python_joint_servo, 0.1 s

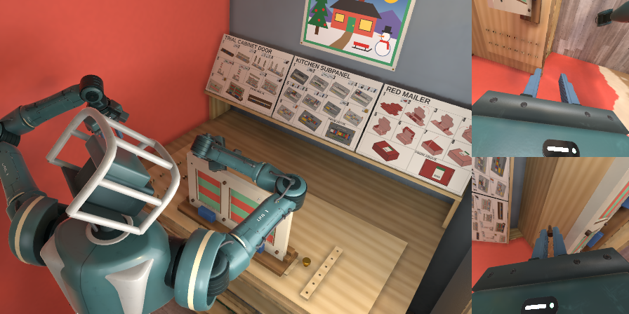R joints 98 30 -87 105 53 -94 -31, 562 -119 330, 69 -19 -70, -72 -29 -63, 11. L joints 125 51 -85 108 109 -105 -54, 407 216 449, 25 0 -97, -89 40 -23, 36. Torso joints 431. Base. Camera -464 -414 1154, 77 20 -61, 27 -96 3
right.servo_j([1.711, 0.518, -1.515, 1.831, 0.923, -1.644, -0.540])
right.gripper.move(0.011)
left.servo_j([2.173, 0.888, -1.482, 1.880, 1.907, -1.838, -0.935])
left.gripper.move(0.036)
torso.move(0.431)
base.move(0.000, 0.000, 0.000)

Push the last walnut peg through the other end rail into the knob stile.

right.servo_j([1.742, 0.415, -1.566, 1.818, 0.875, -1.689, -0.596])
right.gripper.move(0.000)
